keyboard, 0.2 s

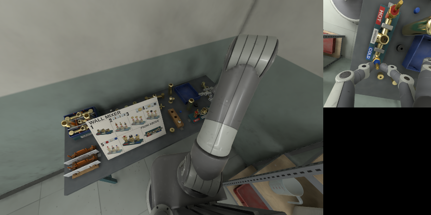R 398 695 562, -3 100 5, -64 -6 76, 14, tips 0 -20 176, 30 121 160, 0 18 178, -30 125 157. Camera 820, 0 80 59, 100 0 0

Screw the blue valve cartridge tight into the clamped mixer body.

> q23 x5 thumb 0 4 0 index 0 1 -1 middle 0 -4 0
